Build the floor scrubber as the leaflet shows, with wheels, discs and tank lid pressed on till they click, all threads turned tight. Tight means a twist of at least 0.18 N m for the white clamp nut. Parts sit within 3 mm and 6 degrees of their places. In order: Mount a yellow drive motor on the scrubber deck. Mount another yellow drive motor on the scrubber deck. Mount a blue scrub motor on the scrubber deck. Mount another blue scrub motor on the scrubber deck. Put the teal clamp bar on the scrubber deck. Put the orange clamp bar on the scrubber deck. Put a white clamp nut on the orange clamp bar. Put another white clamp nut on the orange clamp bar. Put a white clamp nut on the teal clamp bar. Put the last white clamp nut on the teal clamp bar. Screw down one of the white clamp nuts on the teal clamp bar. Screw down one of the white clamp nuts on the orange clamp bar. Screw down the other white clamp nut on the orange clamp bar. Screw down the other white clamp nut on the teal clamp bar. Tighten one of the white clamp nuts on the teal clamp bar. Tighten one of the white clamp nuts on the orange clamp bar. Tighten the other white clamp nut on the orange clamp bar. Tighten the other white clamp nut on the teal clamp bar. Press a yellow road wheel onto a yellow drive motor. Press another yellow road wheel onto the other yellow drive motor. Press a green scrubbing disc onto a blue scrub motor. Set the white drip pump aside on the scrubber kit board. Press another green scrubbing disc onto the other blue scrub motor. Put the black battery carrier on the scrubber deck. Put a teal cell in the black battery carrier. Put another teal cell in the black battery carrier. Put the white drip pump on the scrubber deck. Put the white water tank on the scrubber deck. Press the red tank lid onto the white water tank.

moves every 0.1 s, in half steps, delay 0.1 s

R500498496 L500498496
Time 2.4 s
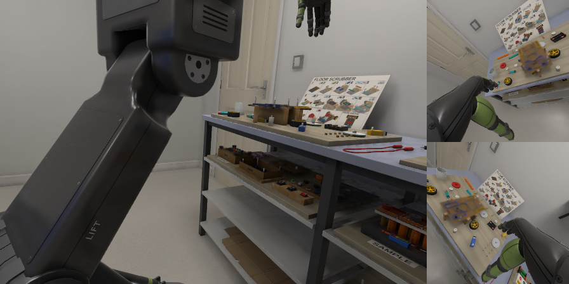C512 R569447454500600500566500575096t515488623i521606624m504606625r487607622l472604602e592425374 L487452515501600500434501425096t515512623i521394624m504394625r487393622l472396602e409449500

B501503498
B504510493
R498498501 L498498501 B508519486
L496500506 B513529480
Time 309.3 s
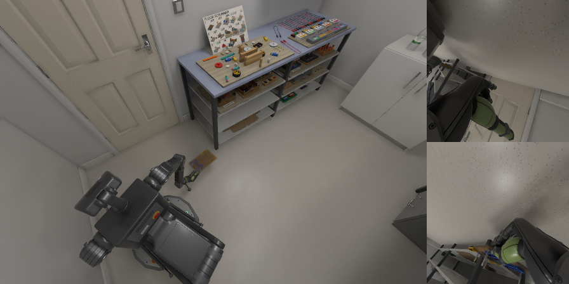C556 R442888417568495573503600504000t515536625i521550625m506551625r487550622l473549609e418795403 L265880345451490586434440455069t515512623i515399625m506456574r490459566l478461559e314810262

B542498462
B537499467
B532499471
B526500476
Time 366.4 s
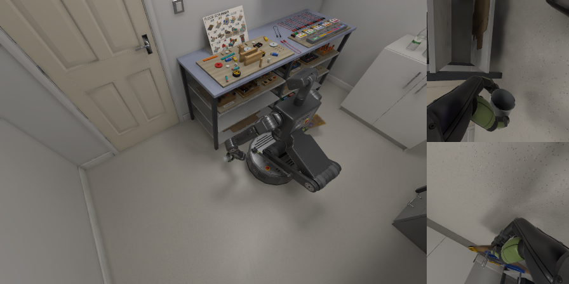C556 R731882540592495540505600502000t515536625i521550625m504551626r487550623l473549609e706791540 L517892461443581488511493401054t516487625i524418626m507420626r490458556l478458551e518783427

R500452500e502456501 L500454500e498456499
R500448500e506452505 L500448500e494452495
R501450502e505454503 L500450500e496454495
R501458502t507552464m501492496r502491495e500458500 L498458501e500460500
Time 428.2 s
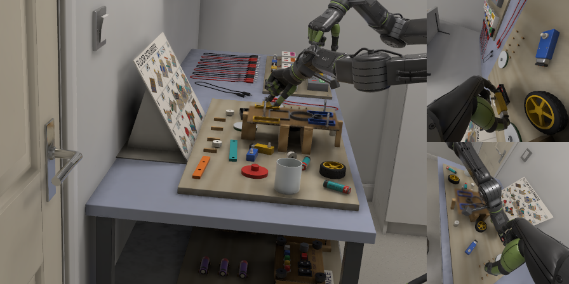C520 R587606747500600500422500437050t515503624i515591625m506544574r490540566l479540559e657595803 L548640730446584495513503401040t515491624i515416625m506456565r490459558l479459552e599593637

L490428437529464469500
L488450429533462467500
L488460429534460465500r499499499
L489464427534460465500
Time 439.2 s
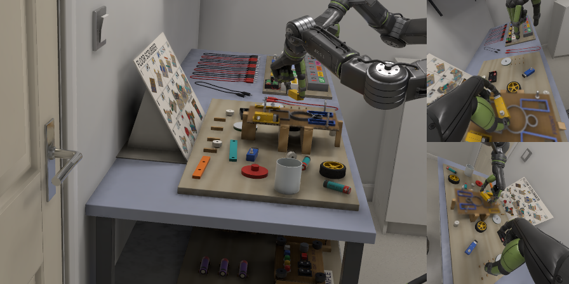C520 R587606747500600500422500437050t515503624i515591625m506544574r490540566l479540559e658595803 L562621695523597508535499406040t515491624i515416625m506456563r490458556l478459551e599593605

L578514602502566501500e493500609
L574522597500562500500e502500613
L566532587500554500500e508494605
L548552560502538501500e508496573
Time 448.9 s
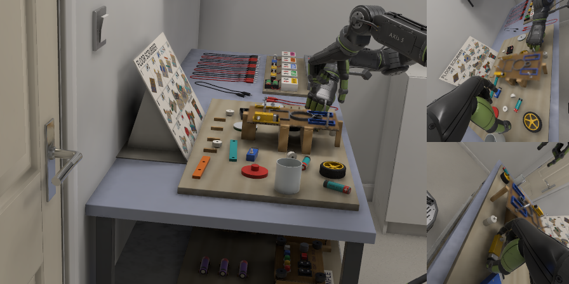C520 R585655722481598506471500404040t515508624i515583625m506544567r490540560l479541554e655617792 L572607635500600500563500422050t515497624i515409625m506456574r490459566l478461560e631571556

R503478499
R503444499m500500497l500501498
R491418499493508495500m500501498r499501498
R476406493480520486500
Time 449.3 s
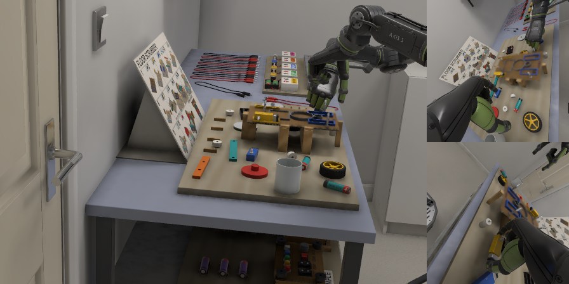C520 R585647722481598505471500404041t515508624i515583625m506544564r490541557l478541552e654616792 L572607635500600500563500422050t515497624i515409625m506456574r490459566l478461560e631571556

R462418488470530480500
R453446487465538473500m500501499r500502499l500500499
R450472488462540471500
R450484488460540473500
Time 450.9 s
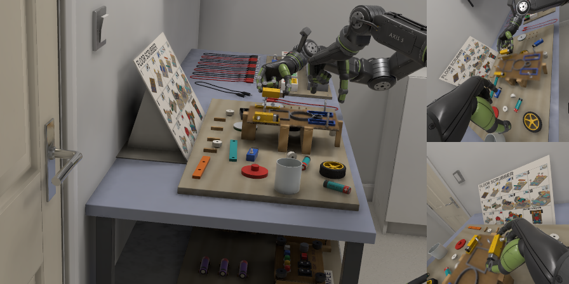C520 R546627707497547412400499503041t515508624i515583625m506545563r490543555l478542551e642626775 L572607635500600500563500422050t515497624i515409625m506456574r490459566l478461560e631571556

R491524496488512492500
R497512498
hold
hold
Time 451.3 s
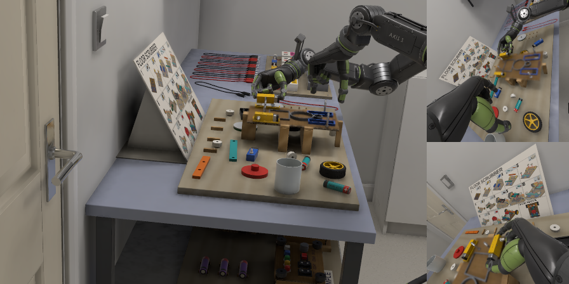C520 R543631706492541409401505511041t515508624i515583625m506545563r490543555l478542551e642629772 L572607635500600500563500422050t515497624i515409625m506456574r490459566l478461560e631571556

R503498502
R503502502506500499500
R503506502509500497500
R503506502
R502508501
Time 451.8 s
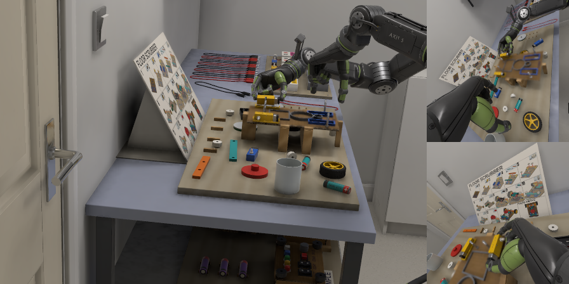C520 R544632706493545411401506511041t515508624i515583625m506545563r490543555l478542551e642628772 L572607635500600500563500422050t515497624i515409625m506456574r490459566l478461560e631571556

R498506499
R497502493
R501500496492498502500
R503504502481498506500
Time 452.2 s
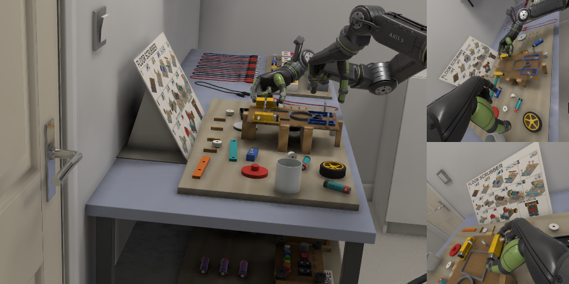C520 R543633706493544411401506511041t515508624i515583625m506545563r490543555l478542551e641629771 L572607635500600500563500422050t515497624i515409625m506456574r490459566l478461560e631571556

R504510505472500510500
R504510505469500510500 L503498502
R503508507478502507500
R504504505
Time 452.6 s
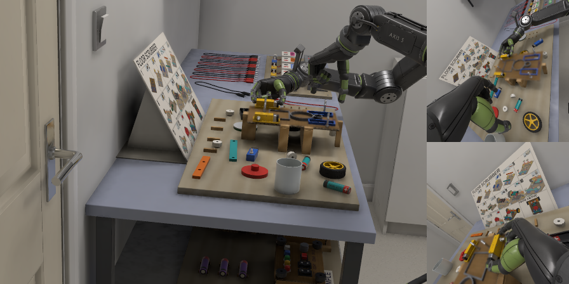C520 R543635707491526404400501509041t515508624i515583625m506545563r490543555l478542551e645634768 L572607635500600500563500422050t515497624i515409625m506456574r490459566l478461560e631571556

R505502503499500502500
hold
R502498501
hold
Rt501517499i501484499
Rt500508500i500493500
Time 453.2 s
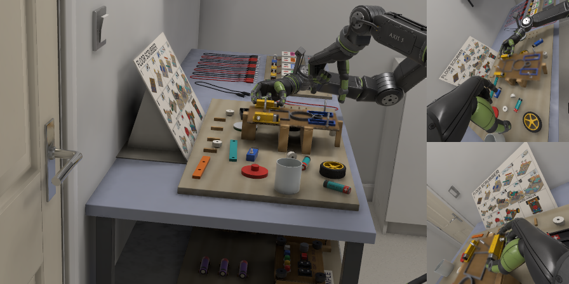C520 R544636707491524403400501510041t515508624i515583625m506545563r490543555l478542551e646636766 L572607635500600500563500422050t515497624i515409625m506456574r490459566l478461560e631571556

R502496501t500499500i500501500
Rt500497500i500502500
R503496502t500496500i500504500
R504494512t500495500i500507500m500499504r500499502l500499501
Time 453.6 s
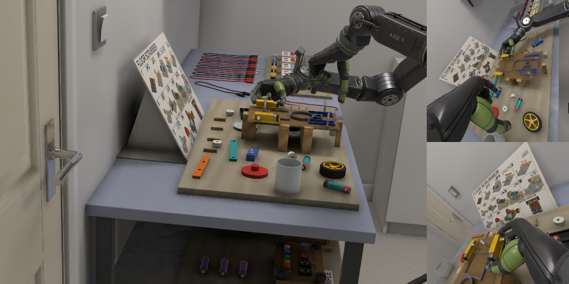C520 R544636707491524403400501510044t515506624i515585625m506545563r490543555l478542551e646636766 L572607635500600500563500422050t515497624i515409625m506456574r490459566l478461560e631571556

R505490528t500497500i500505500m500499506r500498506l501498505
R505490535t500499500m500500506r500498504l501499504
R505490532m500500506r500497504l501498504
R504492522m500499505r500498504l501498503
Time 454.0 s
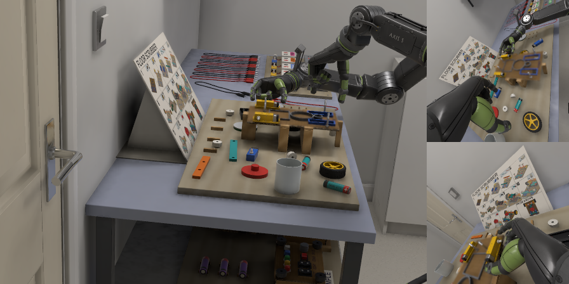C520 R544634712491524403400501510051t515502625i515591626m506544568r490541560l478540555e647635769 L572607635500600500563500422050t515497624i515409625m506456574r490459566l478461560e631571556

Rm500499504e499494509
Rl500500502
Rr500500502
Rm500500501
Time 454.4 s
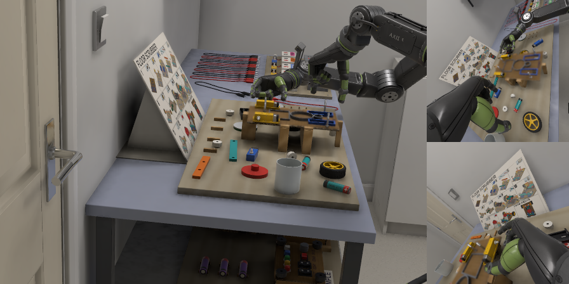C520 R544634714491524403400501510050t515502625i515591626m506544574r490539564l479538558e648634771 L572607635500600500563500422050t515497624i515409625m506456574r490459566l478461560e631571556

Ri500501500m500500502
Rt500496500i503506500m499502516
Rt500490500i506511500m499518538
Rt500487499i507512499m500549546r500501501l500500501
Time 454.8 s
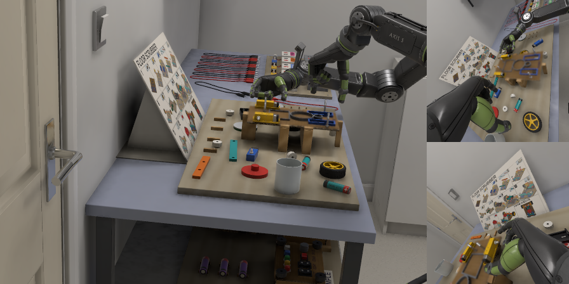C520 R544634714491524403400501510055t515500625i517595626m505544585r490539565l479538558e648634770 L572607635500600500563500422050t515497624i515409625m506456574r490459566l478461560e631571556

Rt500490498i506508498m501557531
Rm501543511
Rm501520501
hold
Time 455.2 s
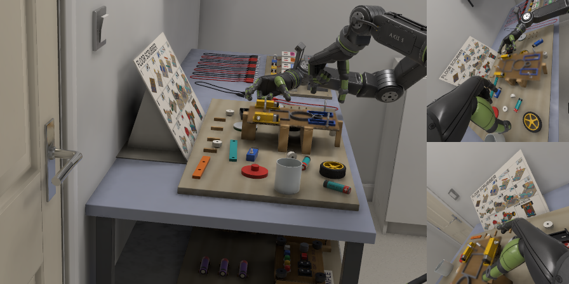C520 R544634714491524403400501510096t515488623i524602625m506603625r490540566l478538559e648634770 L572607635500600500563500422050t515497624i515409625m506456574r490459566l478461560e631571556

Ri500504499
hold
R502498501
hold
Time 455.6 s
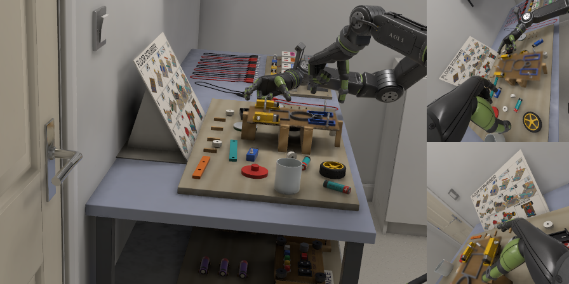C520 R544634714491524403400501510096t515488623i524605624m506606626r490540566l478538559e648634770 L572607635500600500563500422050t515497624i515409625m506456574r490459566l478461560e631571556

hold
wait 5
R516500509510508492500t500509501i500494501m500495499
R532502517522516486500t500517502i500486501m500488500
R548502526534520479500t500516501i500486501m500488500
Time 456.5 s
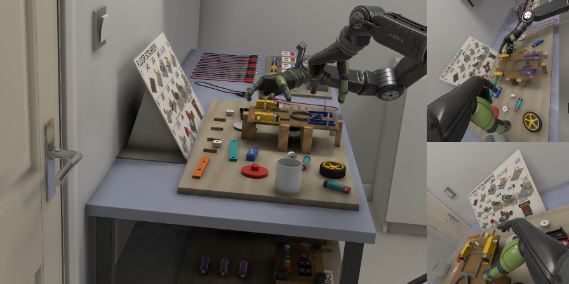C520 R546634715488530405401504514094t515493624i524601625m506603625r490540566l478538559e649633773 L572607635500600500563500422050t515497624i515409625m506456574r490459566l478461560e631571556

R557504530541524475500t500512500i500489500m500488500e531464560
R558504532543530473500t500511500i500489500m500488500
R558508532545532473500t500506500i500490500m500488500
R556508531546530471500t500505500i500496500m500495500
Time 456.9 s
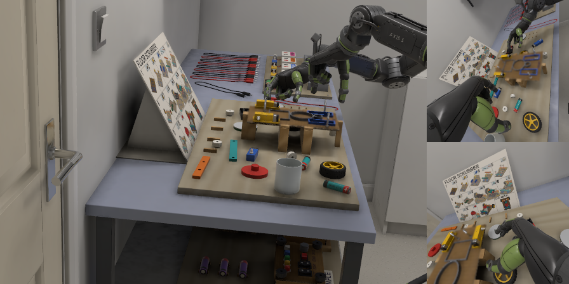C520 R557636722479559422408514535060t515510624i524584626m506586625r490540566l478538559e656626785 L572607635500600500563500422050t515497624i515409625m506456574r490459566l478461560e631571556

R556506531546530471500t500499500
R555506533546532471500t500505500i500498500m500498500r500500499l501501500
R556508531546532471500t500502500i500498500m500497500r499500500
R554508530546530471500t501506500i500497500m500497500r500500499
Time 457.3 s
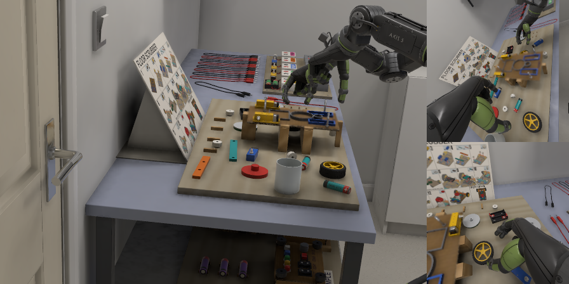C520 R569639730479585452422515561053t515514625i524581626m506582625r490540566l479539559e654622788 L572607635500600500563500422050t515497624i515409625m506456574r490459566l478461560e631571556

R553508529544528472500t500499500i500499500r500500501
R543508522536522476500
R533508515528516480500e468490483
R528506512523514484500e462450506
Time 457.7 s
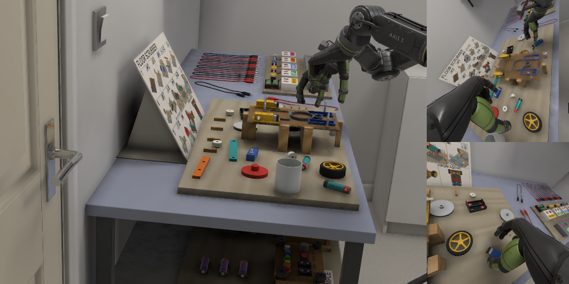C520 R579642737489598481438508578051t515514624i524579626m506580625r490540566l479539559e646620784 L572607635500600500563500422050t515497624i515409625m506456574r490459566l478461560e631571556

R527510514523514484500e455410523
R528518519523516484500e456400521
R522518518516514487500r500500499e469428510
R513508509e486468503
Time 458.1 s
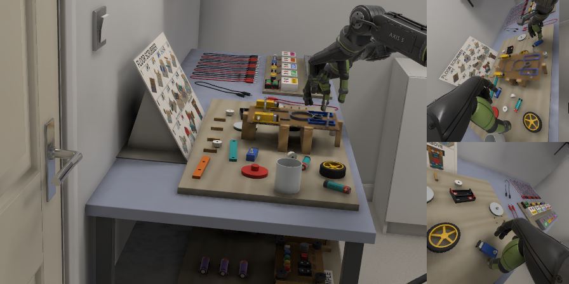C520 R585645740498600498447500585051t515514624i524579626m506580625r490540567l479539559e637605787 L572607635500600500563500422050t515497624i515409625m506456574r490459566l478461560e631571556

Re496492499
R503498499500500500500
hold
hold
hold
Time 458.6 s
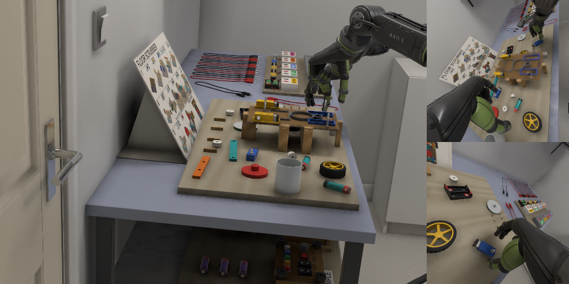C520 R586646741500600500449500586051t515514624i524579626m506580625r490540566l479539559e636601787 L572607635500600500563500422050t515497624i515409625m506456574r490459566l478461560e631572556

R501510496t500505500i500495500m500495500e495496497
R500522493e492490497
R499526494t500505500i500494500m500495500e492492494
R499524497t500504500i500494500m500495500e495496497
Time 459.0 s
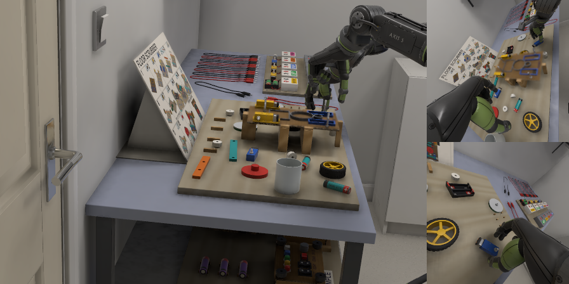C520 R586649740500600500449500586043t515518625i524575626m506576625r490540566l479539559e635600787 L572607635500600500563500422050t515497624i515409625m506456574r490459566l478461560e631571556

R503522499t500504500i500494500m500495500e497498498
R502520501t500504500i500494500m500495500e498498499
R502512501t500505500i500494500m500495500e498498499
Rt500505500i500494500m500495500
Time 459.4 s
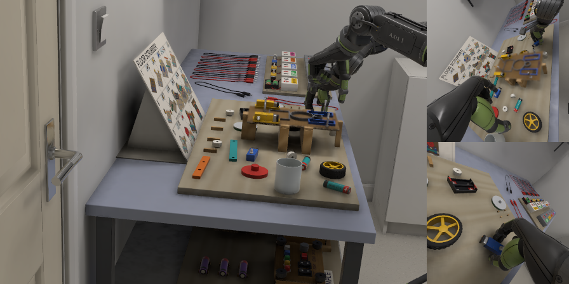C520 R586654739500600500449500586031t515522625i524568626m506569625r490540566l479539559e634599786 L572607635500600500563500422050t515497624i515409625m506456574r490459566l478461560e631571556

Rt500505500i500494500m500495500
Rt500505500i500493500m500495500
Rt500505500i500493500m500495500
Rt500501500i500499499m500495500
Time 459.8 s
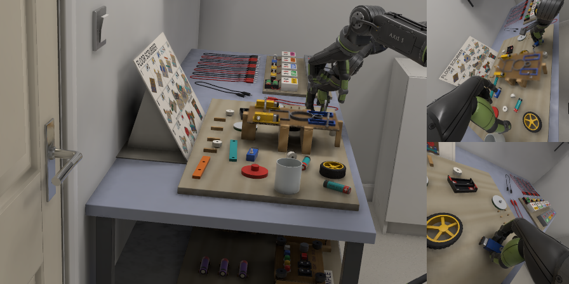C520 R586654739500600500449500586020t515527625i524561626m506563626r490540566l479539559e634599786 L572607635500600500563500422050t515497624i515409625m506456574r490459566l478461560e631571556

Rt500505499i499495498m500498499
Rt501514496i499492497m500495497r500500498l500500499
Rt502522493i498488496m499492496r500500497l500500497
Rt503524492i498487496m499491496r500500497
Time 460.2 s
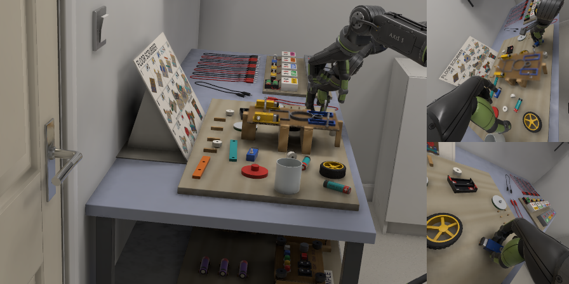C520 R586654739500600500449500586018t515528625i524560626m507562625r490540565l479539559e634599786 L572607635500600500563500422050t515497624i515409625m506456574r490459566l478461560e631571556

Rm499490496r500500497l501500497
Rr500500497
Rr500500497l501501498
Rr500500497l500500498
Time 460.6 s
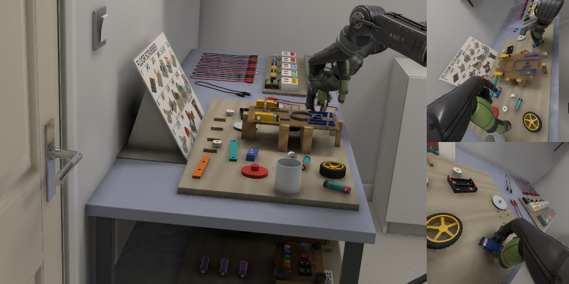C520 R586654739500600500449500586017t515529624i525560626m506562625r490540561l479540555e634599786 L572607635500600500563500422050t515497624i515409625m506456574r490459566l478461560e631571556

hold
R503494499498500499500r500501497l500500498 L502498501500498500500t500503500i500497500
R498470492489502498500e498484503 L500494507507494497500
R492442483477504494500e494458508 L497488515515488493500
R486434471460508487500r499501499l500501499e498458511 L494484523522482489500
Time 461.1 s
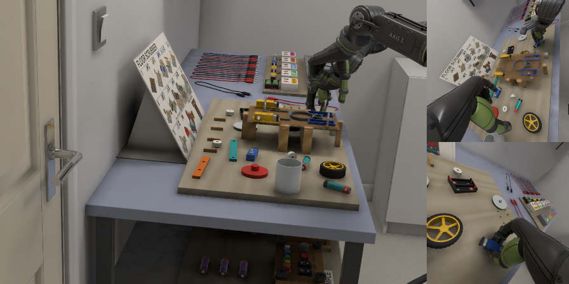C520 R585652739501600497449503586017t515529624i525560626m506562625r490541557l479540552e634598786 L572606636501600502565501424053t515500624i515407625m506456574r490459566l478461560e631571556

R481438460446510483500e503476509 L492482529528476488500
R480446455440510481500e508492510 L493480532532472485500
R478448454439510482500i497486495r500502499l500501499 L493478534533472484500
R480450452438510481500 L491478535533472484500
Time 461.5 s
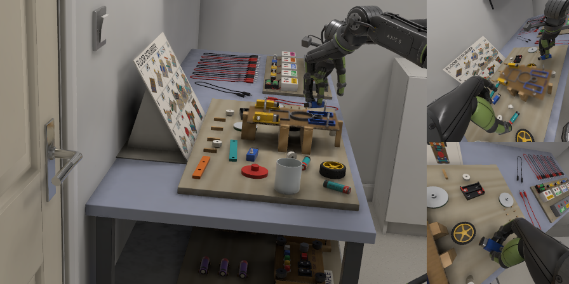C520 R582639729511592462457539582017t515529624i525560626m506562625r490541557l478541552e634592789 L570603642508597522577508436054t515500624i515406625m506456574r490459566l478461560e630572556

R480452452438510481500 L491478535535472485500
R481456453439510482500 L493480534535470485500
R482456451440512481500 L495480533535470485500
R482456449440512481500 L493480534535470485500
